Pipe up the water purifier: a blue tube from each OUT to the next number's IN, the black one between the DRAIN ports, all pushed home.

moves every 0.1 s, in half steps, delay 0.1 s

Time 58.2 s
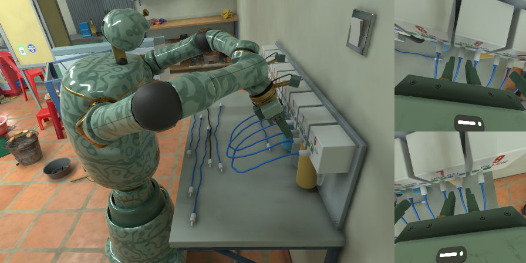C532 R555602404550586497494500400025e476547354 L559602443551586497494500400026e504556513

R457486486 L455486521
R477494490 L476494512
L491498505
hold
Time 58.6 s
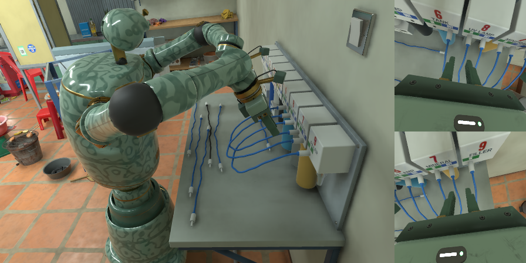C532 R545597401550586497494500400025e469546349 L547597448551586497494500400026e503552520

R498498501
L498500501
hold
hold
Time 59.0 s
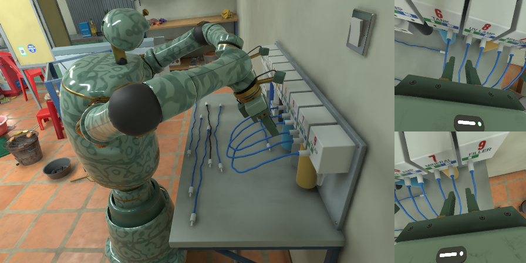C532 R544597401550587497494500400025e469546349 L547597448550586497494500400026e503551520

B500506500
B499517500
B499530500
B499541500
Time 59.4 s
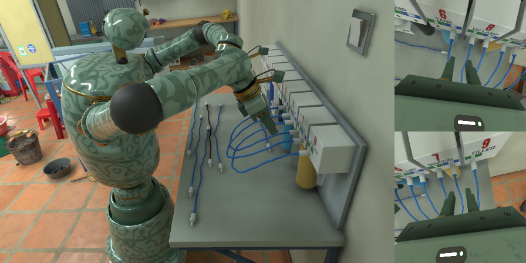C532 R544597403550587497494501400025e469546351 L547597450550586498494501400026e503552523

B498549500
B498556500
B498561499
B498563499
